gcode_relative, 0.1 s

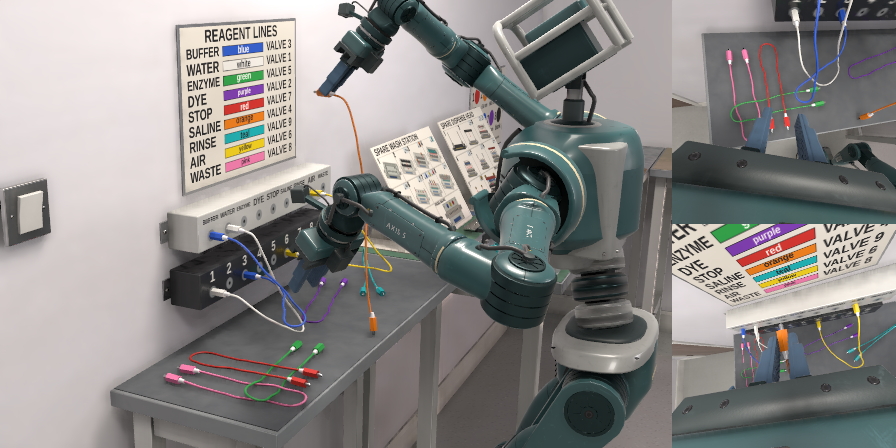R 483 89 1322, 61 18 -77, 7 -98 -18, 12. L 368 395 1040, 55 -20 -81, -33 -94 1, 31. Base. Camera -285 1601 1516, 43 -86 -26, -90 -45 1

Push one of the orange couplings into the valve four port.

T1 G91 G1 X-0.4 Y6.4 Z-15.5 A-1.0 B1.0 C-0.2 S0.5
